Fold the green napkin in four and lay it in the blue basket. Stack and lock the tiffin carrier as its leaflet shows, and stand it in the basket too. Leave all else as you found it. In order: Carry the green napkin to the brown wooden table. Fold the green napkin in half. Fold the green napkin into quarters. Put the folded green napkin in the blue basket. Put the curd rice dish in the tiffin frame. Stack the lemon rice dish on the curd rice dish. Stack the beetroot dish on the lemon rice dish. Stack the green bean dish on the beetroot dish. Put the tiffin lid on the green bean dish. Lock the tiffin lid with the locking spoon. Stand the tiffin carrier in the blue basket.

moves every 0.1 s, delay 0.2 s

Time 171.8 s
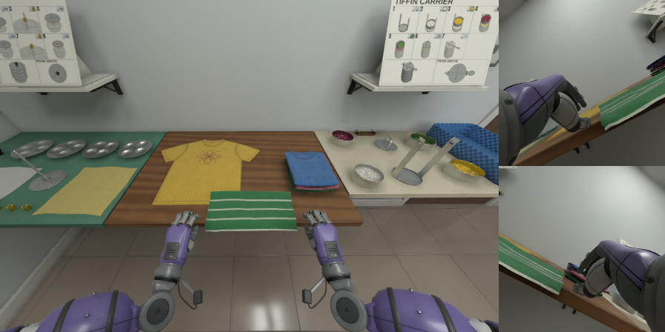C542 R548621318494560580500420560023t515528624i521566626m504566625r487566622e611575239 L456623318507560580500580440023t515472624i521434625m504434625r487433622e391579239 E500542

R494476505482498495500t500495500i500505500m500505500r500505500 L496479507482498503500
R489483508484494495500t500490500i500510500m500510500r500510500 L496479507482498502500e490478512
R485489510486490495500 L493476507482499502500e489473513
R483495512487487496500t500494500 L488470506483499502500
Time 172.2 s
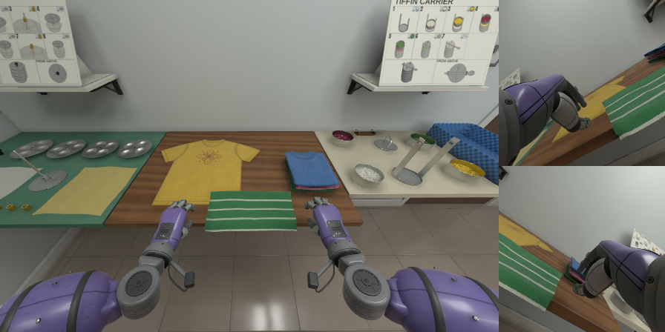C542 R546611320497579562493438578032t515523624i521571626m504571625r487571622e616566242 L454614321502579562500562421023t515473624i521434625m504434625r487433622e386569243 E500542

R482498513488486496500 L483463505485500501500
R481498514489486496500 L477457504488501501500
R481499513489486496500 L474455504490502500500
R482499513488486496500e495486525 L473454504491502500500
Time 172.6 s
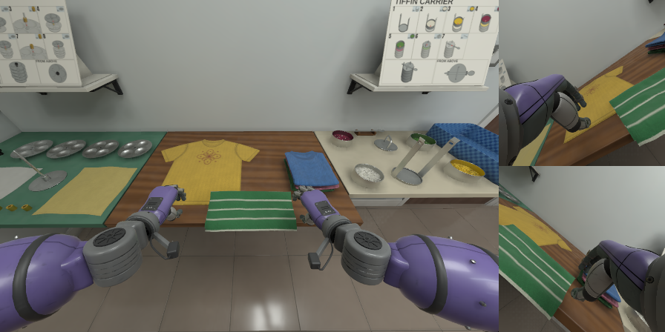C542 R538610325492588546474454585043t515518624i521576626m504576625r487577622e615562250 L446600323500590543498543410023t515473624i521434625m504434625r487433622e380554244 E500542

R482499513488486496500 L473455503491502500500
R482499513489486496500 L473455503491502500500
R481499513489485496500 L473454504491502500500
R481499512489485496500 L474454504492502500500
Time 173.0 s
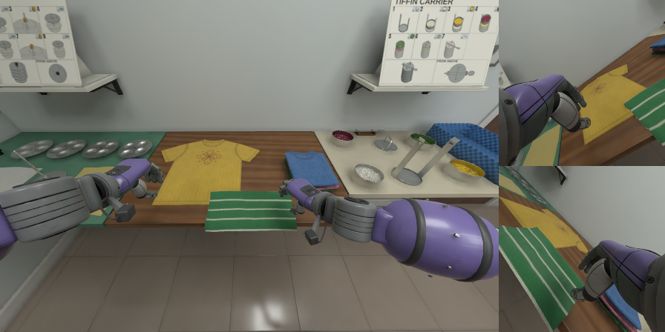C542 R530610330490595528453470583044t515517624i521576626m504576625r487577622e612557261 L435580324501595531495531405023t515473624i521434625m504434625r487433622e375537236 E500542

R481500510491485496500 L474456504492502500500
R482501508492483496500 L474456504492501500500
R483502506494482497500 L478461503492501500500
R484503504496482497500e485484521 L484470502494502500500
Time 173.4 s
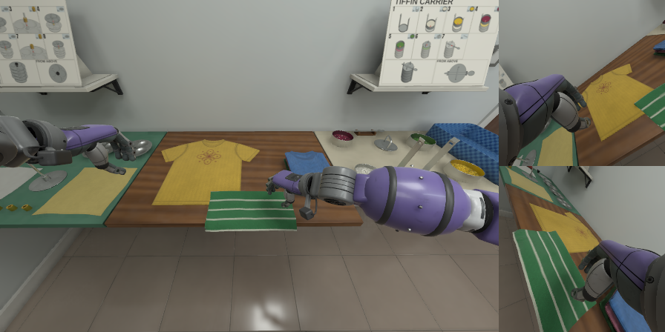C542 R522610334491599513434485573044t515517624i521576626m504576625r487577622e606550273 L423561325501598520493520402023t515473624i521434625m504434625r487433622e374531233 E500542

R485505501497482497500 L490483501496501500500
R485504500498482497500 L495493500
R485505500499482497500
R485505500499482498500
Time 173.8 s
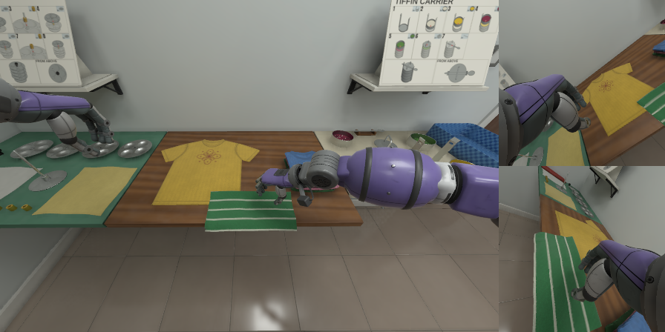C542 R515612334493600506416491553044t515517624i521576626m504576625r487577622e599545281 L418552325501599514491514401023t515473624i521434625m504434625r487433622e375531236 E500542

R485504500499482498500
R485504500499481497500
R485505500499481497500
R485505500499482498500e478506512 L500500500
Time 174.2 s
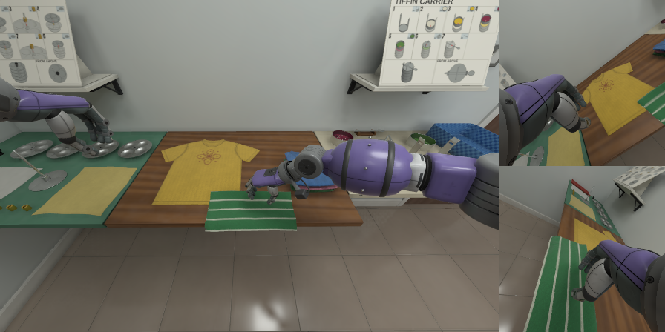C542 R509614335496600503404495529044t515517624i521576626m504576625r487577622e592546287 L418552325501599514491514401023t515473624i521434625m504434625r487433622e375531236 E500542

R486509500499483498500
R488516500499485498500
R491523499499489498500
R496524500500495499500
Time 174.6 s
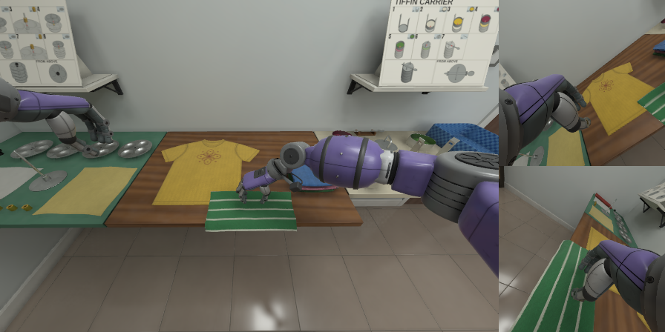C542 R503618335499600500400499504044t515517624i521576626m504576625r487577622e582550291 L418552325501599514491514401023t515473624i521434625m504434625r487433622e375531236 E500542

R500518500
R501509500
hold
hold
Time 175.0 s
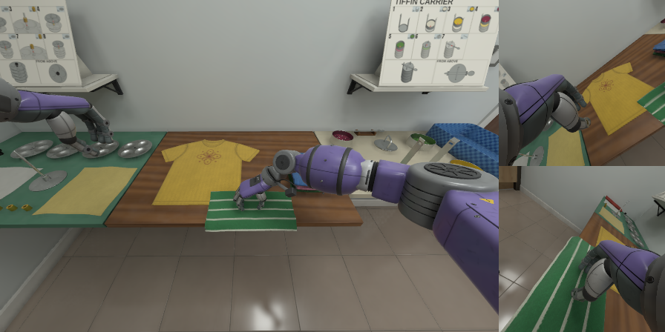C542 R502625334499600500400499500044t515517624i521576626m504576625r487577622e579555291 L418552325501599514491514401023t515473624i521434625m504434625r487433622e375531236 E500542

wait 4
L500501499
hold
L500500500
hold
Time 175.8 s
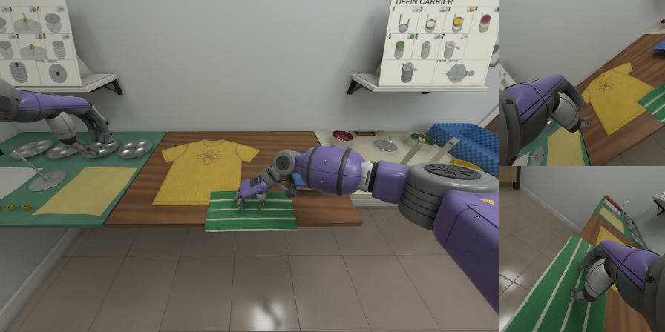C542 R502625334499600500400499500044t515517624i521576626m504576625r487577622e579555291 L418552325501599514491514401023t515473624i521434625m504434625r487433622e374531236 E500542

R500501500
R500506500
R499511501
R499511501
R499509500
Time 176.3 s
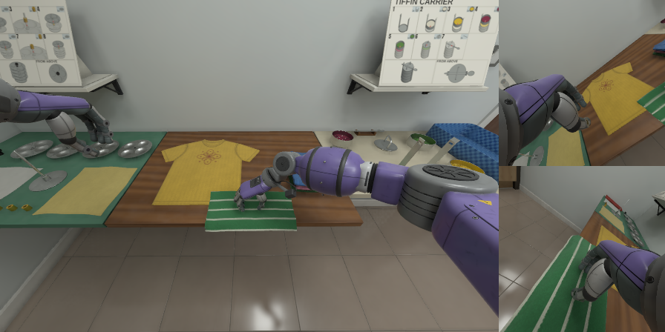C542 R502628335499600500400499500044t515517624i521576626m504576625r487577622e578556291 L418552325501599514491514401023t515473624i521434625m504434625r487433622e374531236 E500542

R500506500
R501507499
R501506499499500500500
R501505499i500501500
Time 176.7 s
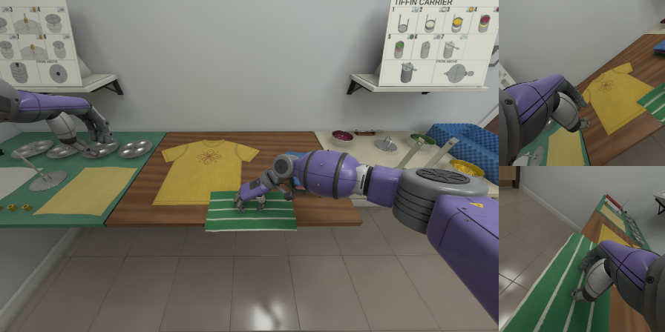C542 R502629335499600501400499500044t515517624i521576625m504576625r487577622e577557291 L418552325501599514491514401023t515473624i521434625m504434625r487433622e374531236 E500542

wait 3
R500504499
hold
hold
R500504499500500500500t500503500i500498500m500498500r500497500
Rt500505500i500495500m500495500r500495500
Rr500495500
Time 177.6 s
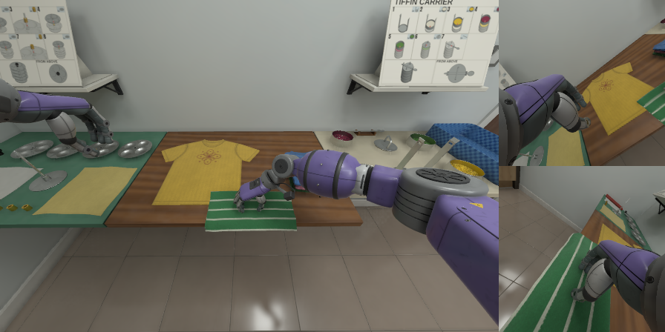C542 R502629335500600500400500500044t515517624i521576625m504576625r487577622e577557291 L418552325501599514491514401023t515473624i521434625m504434625r487433622e374531236 E500542

Ri500495500m500496500r500494500
Rt500504500i500495500m500495500r500494500
Rt500504500i500495500r500494500
Rt500505500i500495500m500495500r500494500
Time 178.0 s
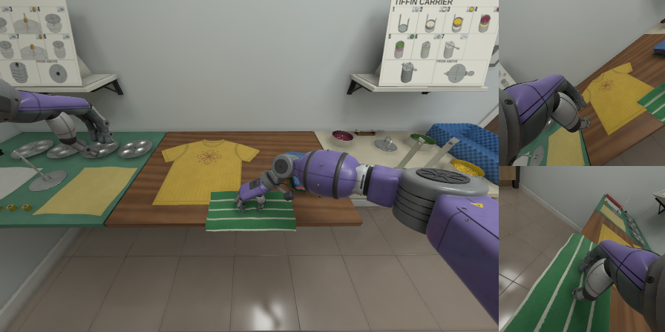C542 R502629335500600500400500500037t515519624i521571625m504571625r487570622e577557291 L418552325501599514491514401023t515473624i521434625m504434625r487433622e374531236 E500542

Rt500505500i500495500m500495500r500494500
Rt500506500i500495500r500494500
Rt500506500i500494500m500495500r500494500
Rt500506500i500494500m500495500r500494500
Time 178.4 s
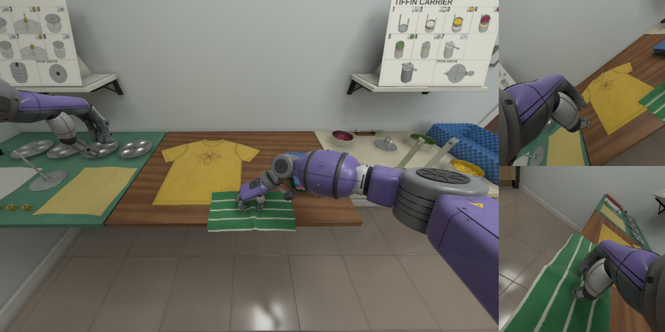C542 R502629335500600500400500500029t515521625i521566626m504565625r487562622e577557291 L418552325501599514491514401023t515473624i521434625m504434625r487433622e374531236 E500542

Rt500507500i500494500m500495500r500494500
R501504499t500507500i500494500m500495500r500494500
Rt501507499i500493499m500495500r500494500
Rt501507499i500493499m500495500r500494500
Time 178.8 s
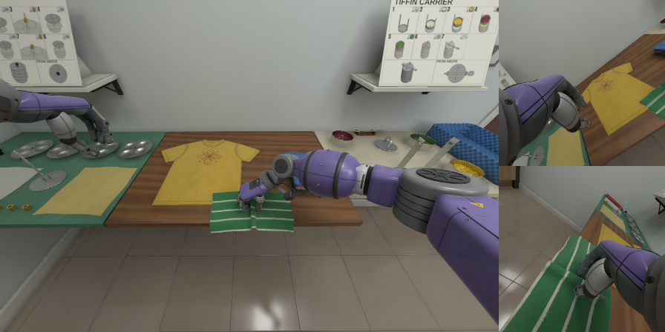C542 R502629335500600500400500500019t514526625i521560626m504559625r487555622e577557291 L418552325501599514491514401023t515473624i521434625m504434625r487433622e375531236 E500542

Rt501507500i500494500m500495500r500495499
Ri500495500m500495500
Rt500501500i500494499m500495500
Ri500494498m500495500
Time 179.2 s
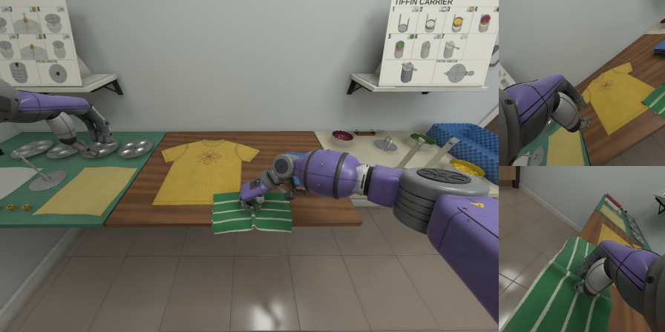C542 R502629335500600500400500500007t515531625i521553626m504553625r487548622e577557291 L418552325501599514491514401023t515473624i521434625m504434625r487433622e374531236 E500542

Rt501512497i499494498m500498499
Rt503529490i498486494m501494496
Rt506544479i497478488m501491493
Rt507544475i498474485m501489493
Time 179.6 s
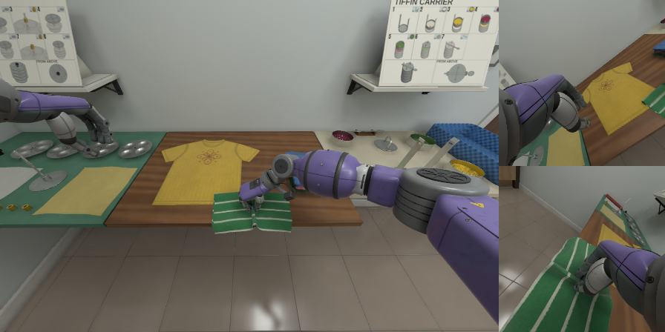C542 R502629335500600500400500500004t514531625i521551626m504550625r487547621e578557291 L418552325501599514491514401023t515473624i521434625m504434625r487433622e375531236 E500542

Rt506541476
Ri497473486
hold
Rm500487493
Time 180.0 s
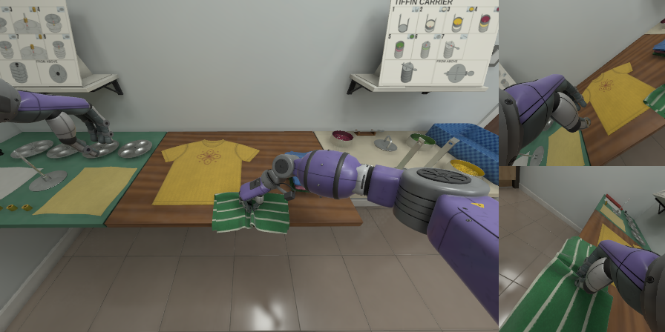C542 R502629335500600500400500500000t516538623i522552626m505551625r487547621e578557291 L418552325501599514491514401023t515473624i521434625m504434625r487433622e374531236 E500542

Rt505540477
Ri496472485
Rt505540477
Rm503489494
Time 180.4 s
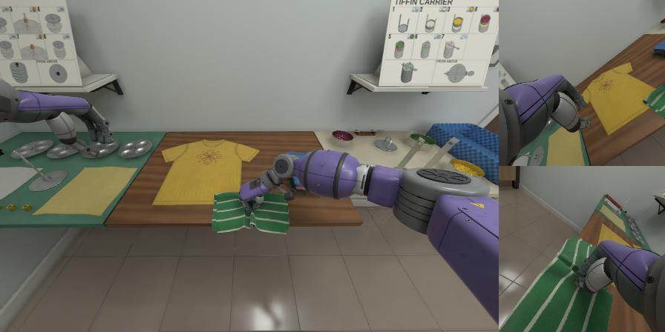C542 R502629335499600500400499500000t516539623i522551626m502548624r487547621e578557291 L418552325501599514491514401023t515473624i521434625m504434625r487433622e374531236 E500542

hold
Rt505540476
Rm502488493
R500503500
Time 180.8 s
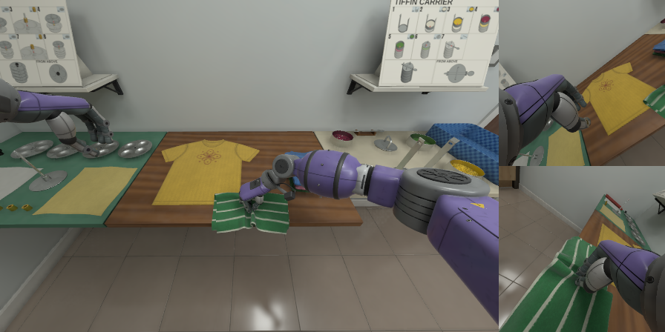C542 R502629335499600500400499500000t516539623i522552626m504548624r487547621e578557291 L418552325501599514491514401023t515473624i521434625m504434625r487433622e374531236 E500542

R500501501
R500498502
R500495503
R499490504
R499487505
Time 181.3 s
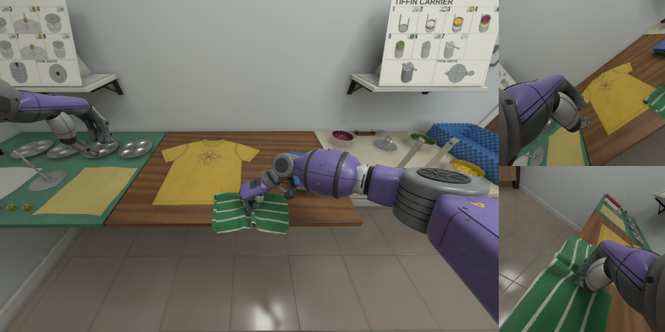C542 R502628336500600500400500500000t516540623i522552626m503548624r487547621e577557291 L418552325501599514491514401023t515473624i521434625m504434625r487433622e375531236 E500542

R500482505i496471484
R500478505
R500473505
R500471505
